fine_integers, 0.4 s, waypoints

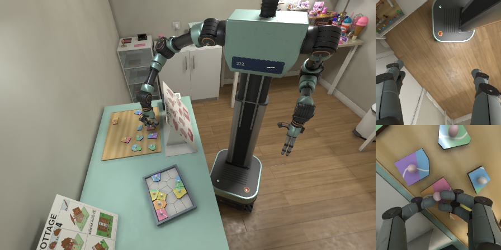R 256 -581 35, 0 0 -100, -8 -100 0, 5, tips 0 -14 129, 12 11 131, -12 6 130. L 172 242 85, 0 -3 -100, -100 7 0, 126, tips 0 75 145, 12 -74 147, -12 -74 147. Base. Camera 1017 39 930, -66 -30 -69, -37 93 -5
25611,-58127,3509,31381,-1316,72,507,0,-1377,12913,1152,1062,13124,-1151,617,12955,17210,24201,8518,21286,-22770,320,12610,0,7514,14544,1151,-7407,14654,-1152,-7407,14654,0,0,0

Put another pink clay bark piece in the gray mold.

33284,-56186,8358,31034,4878,-61,0,0,-1159,12779,1152,562,12924,-1152,517,12955,17213,24207,8519,21287,-22770,316,12610,0,7516,14543,1151,-7410,14652,-1152,-7410,14652,10,20,-1
